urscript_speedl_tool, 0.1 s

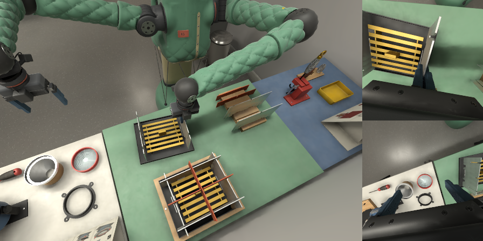R -459 512 341, 0 100 0, 96 0 29, 110. L 24 687 385, -3 100 -1, 96 3 26, 3. Camera 810, 2 87 49, 100 -2 0

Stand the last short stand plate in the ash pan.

speedl(in_tool([0.000, 0.000, 0.000, 0.00, 0.00, 0.00]), a=5) # right
rq_move(0) # right
speedl(in_tool([0.001, -0.001, 0.034, 0.00, 0.00, 0.00]), a=5) # left
rq_move(255) # left
